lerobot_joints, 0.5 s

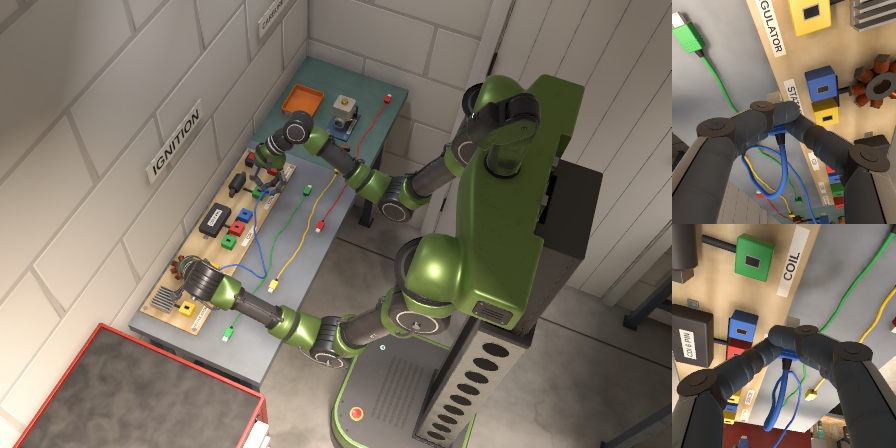R joints 3 18 101 27 -81 166, 614 -162 114, -2 25 -97, -93 -36 -7, 0, tips 0 -10 143, 12 -3 141, -12 18 147. L joints 6 19 99 30 -82 162, 618 191 113, -2 -25 -97, 92 -38 8, 0, tips 0 9 143, 12 3 142, -12 -19 147. Torso joints 638. Base. Camera 88 824 1631, 16 -52 -84, -92 -38 6
{"right_j1.pos": 2.6, "right_j2.pos": 18.0, "right_j3.pos": 100.8, "right_j4.pos": 27.0, "right_j5.pos": -80.8, "right_j6.pos": 165.5, "right_grip.pos": 0, "right_thumb_x.pos": 0.0, "right_thumb_y.pos": -10.1, "right_thumb_z.pos": 143.3, "right_index_x.pos": 11.5, "right_index_y.pos": -2.8, "right_index_z.pos": 141.4, "right_middle_x.pos": -11.5, "right_middle_y.pos": 17.8, "right_middle_z.pos": 147.2, "left_j1.pos": 6.3, "left_j2.pos": 19.1, "left_j3.pos": 99.1, "left_j4.pos": 29.9, "left_j5.pos": -82.1, "left_j6.pos": 161.6, "left_grip.pos": 0, "left_thumb_x.pos": 0.0, "left_thumb_y.pos": 9.4, "left_thumb_z.pos": 143.4, "left_index_x.pos": 11.5, "left_index_y.pos": 2.9, "left_index_z.pos": 142.0, "left_middle_x.pos": -11.5, "left_middle_y.pos": -18.8, "left_middle_z.pos": 147.0, "t1.pos": 637.7, "forward.pos": 0.0, "left.pos": 0.0, "turn_left.pos": 0.0}

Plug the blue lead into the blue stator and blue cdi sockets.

{"right_j1.pos": 6.3, "right_j2.pos": 21.2, "right_j3.pos": 84.5, "right_j4.pos": 51.7, "right_j5.pos": -69.2, "right_j6.pos": 162.4, "right_grip.pos": 0, "right_thumb_x.pos": 0.0, "right_thumb_y.pos": 0.2, "right_thumb_z.pos": 139.1, "right_index_x.pos": 11.5, "right_index_y.pos": -4.7, "right_index_z.pos": 140.5, "right_middle_x.pos": -11.5, "right_middle_y.pos": -3.0, "right_middle_z.pos": 138.3, "left_j1.pos": 12.6, "left_j2.pos": 23.7, "left_j3.pos": 80.8, "left_j4.pos": 54.9, "left_j5.pos": -74.3, "left_j6.pos": 157.1, "left_grip.pos": 0, "left_thumb_x.pos": 0.0, "left_thumb_y.pos": -0.7, "left_thumb_z.pos": 139.4, "left_index_x.pos": 11.5, "left_index_y.pos": 5.1, "left_index_z.pos": 140.8, "left_middle_x.pos": -11.5, "left_middle_y.pos": 1.2, "left_middle_z.pos": 139.0, "t1.pos": 637.6, "forward.pos": 0.0, "left.pos": 0.0, "turn_left.pos": 0.0}
